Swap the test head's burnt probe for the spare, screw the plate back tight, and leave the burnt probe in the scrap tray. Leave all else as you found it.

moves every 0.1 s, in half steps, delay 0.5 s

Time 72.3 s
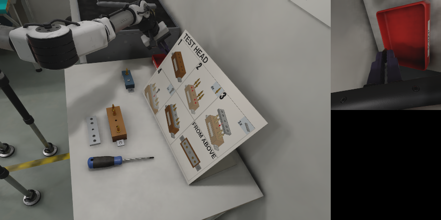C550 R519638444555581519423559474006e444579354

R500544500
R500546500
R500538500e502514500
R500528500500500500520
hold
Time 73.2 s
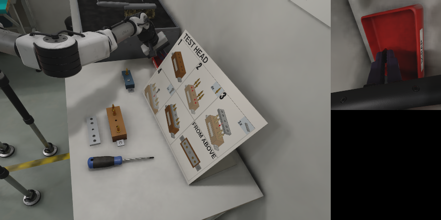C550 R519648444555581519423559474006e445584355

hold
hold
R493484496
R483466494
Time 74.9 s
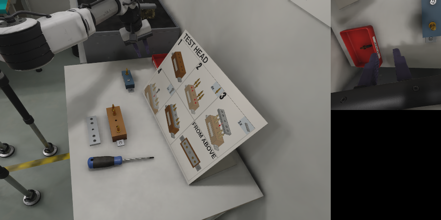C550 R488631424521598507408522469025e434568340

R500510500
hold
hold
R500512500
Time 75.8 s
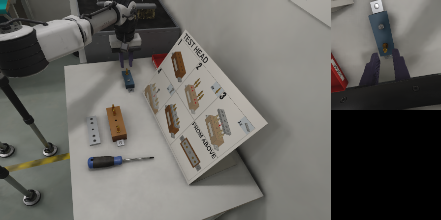C550 R476639417500600500405500468023e434571338

R500512500
hold
hold
R500500500500500500477
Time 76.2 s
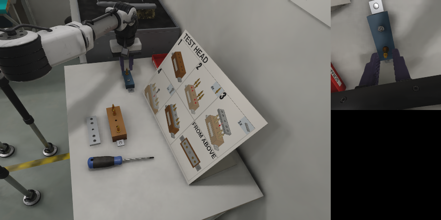C550 R476645417500600500405500468023e435575338

hold
hold
hold
hold
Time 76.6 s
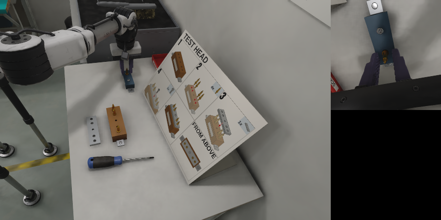C550 R476647417500600500405500468023e435576338

hold
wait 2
R500486500e498488501
R500472500e496480501
R500450500e494474501
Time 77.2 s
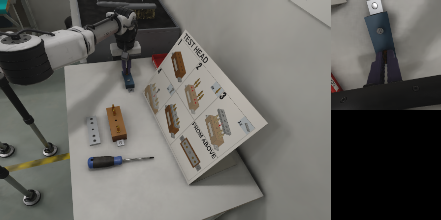C550 R476647417500600500405500468006e435576338

R501436496e490470498
R499424477e478464487
R500426455e468466472
R500450420e452480450
R502480394e441496435
R502496379e434508429
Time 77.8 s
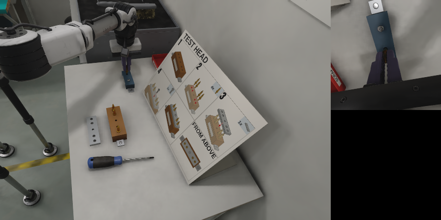C550 R476640417500600500405500468006e433571338

R502498377e433508435
R502498377e434510441
R502500377e434510448
R502498377e437510454
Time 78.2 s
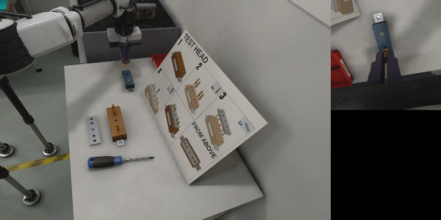C550 R476628405500600500405500468006e424567329

R502498377498500501500e439508461
R502500379e444510466
R502506387e451512472
R500528422e466522478
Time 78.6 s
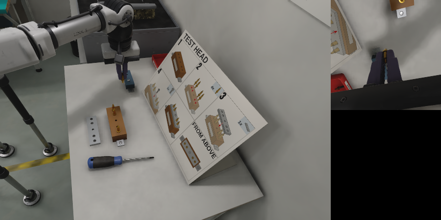C550 R477627380500600501405500468006e410569316

R501550459e485526486
R501554486e497524493
R501544496e501518496
R500524500
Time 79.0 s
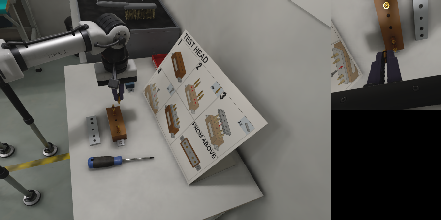C550 R477627355500600500405500468006e398571309

hold
hold
hold
R500502500
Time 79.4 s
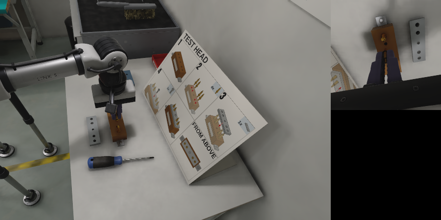C550 R477636347500600500405500468006e397576307

R500506502
R500510502
R500512500
R500512500
R500512500
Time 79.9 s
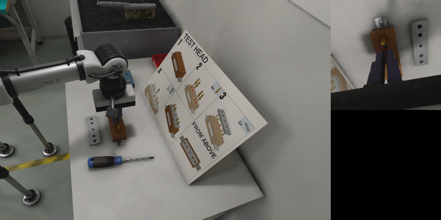C550 R477638347500600500405500468006e397576307

R500512500
R500512500
R502512500
R502512500
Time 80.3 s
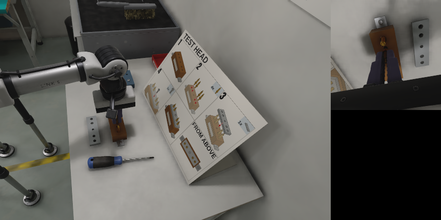C550 R477640347500600500405500468006e397578306

R500512500
R500512500
R500508500
R500500500
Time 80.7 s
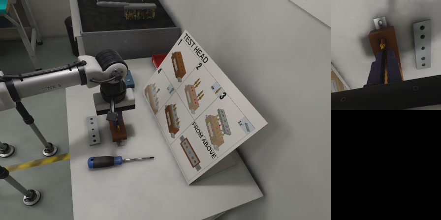C550 R477643347500600500405500468006e397579306

hold
hold
hold
hold
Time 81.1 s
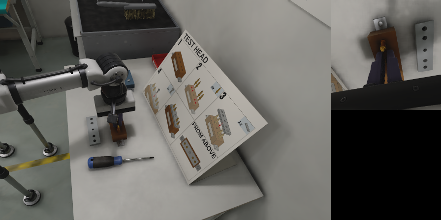C550 R477644348500600500405500468006e397580306

hold
R500500500500500500514
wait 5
R500496500
R500480500
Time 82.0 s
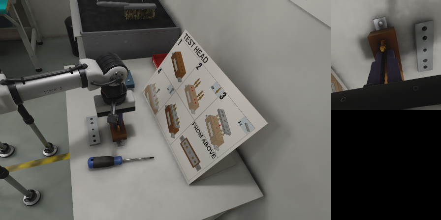C550 R477644348500600500405500468006e397580306

R496464499500500500504
R486450499
R466450498500500500517
R433474499e441478482
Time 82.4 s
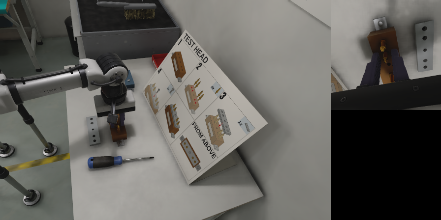C550 R477644348500600500405500468020e397580306

R406506497500500500511e420492475
R413534496e423508476
R437548498e446520483
R467550500
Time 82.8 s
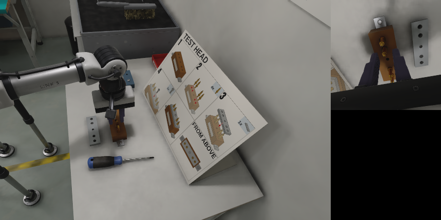C550 R475637347500600500405500468031e394576306

R489540502
R498522500
hold
hold
